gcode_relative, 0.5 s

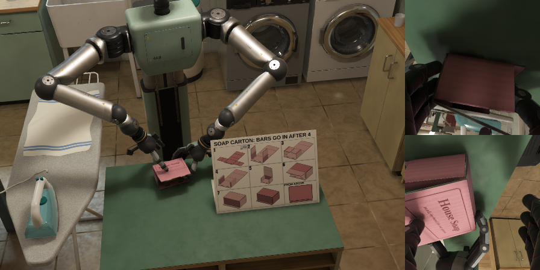R 408 -129 91, 0 47 -88, -100 -3 -1, 124, tips 0 -72 145, 23 69 147, 0 69 147, -23 69 147. L 443 -52 37, -5 -67 -74, 99 5 -11, 78, tips 0 49 144, 23 -45 147, 0 -46 146, -23 -48 146. Base. Camera 1971 -324 1561, -73 18 -66, 27 96 -4

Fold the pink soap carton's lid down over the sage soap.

T1 G91 G1 X-0.2 Y0.4 Z-1.5 A0.0 B0.0 C0.0 S120.6
T1 M100 (thumb) 0.0 1.6 0.5
T2 G91 G1 X1.9 Y24.6 Z14.7 A-2.4 B-0.9 C0.1 S106.0
T2 M100 (thumb) 0.0 14.9 0.1
T2 M100 (index) 0.0 -16.7 0.2
T2 M100 (middle) 0.0 -16.5 0.2
T2 M100 (ring) 0.0 -15.5 0.2
